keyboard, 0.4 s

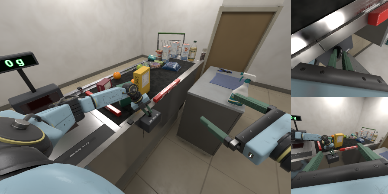R 209 214 233, -39 10 91, 85 -35 40, 110. L 22 520 541, 52 85 3, 83 -51 24, 17. Camera 552, 0 59 80, 100 0 0

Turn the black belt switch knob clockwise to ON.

L> r1 s1 z12
